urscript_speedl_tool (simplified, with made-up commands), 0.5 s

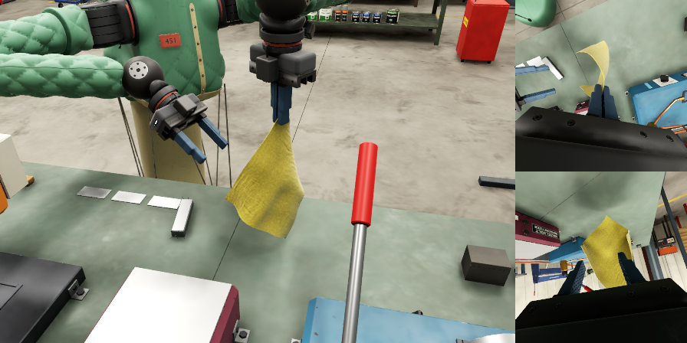R -102 426 751, 68 57 -46, 56 0 83, 60. L 36 323 686, 0 100 -1, 69 0 -73, 2. Camera 636, -1 54 84, 100 2 0

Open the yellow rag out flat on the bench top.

right: speedl(in_tool([0.000, 0.000, 0.000, 0.00, 0.00, 0.00]), a=5)
right: rq_move(116)
left: speedl(in_tool([0.000, 0.000, 0.000, 0.00, 0.00, 0.00]), a=5)
left: rq_move(255)
